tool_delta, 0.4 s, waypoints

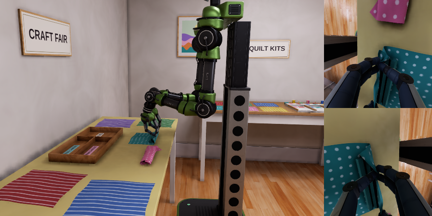R -30 464 1774, 36 93 -2, 93 -36 -10, 0, tips 0 -7 146, 12 4 147, -12 4 147. L -45 464 1621, 36 93 -2, -93 36 8, 0, tips 0 7 146, 12 -3 147, -12 -4 147. Base. Camera 1326, 0 18 98, 100 -1 0

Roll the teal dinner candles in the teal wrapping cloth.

R499481498486500500500t500518491i500486493m500486493 L501519499515500500500t500483492i500514493m500513494 B500501500
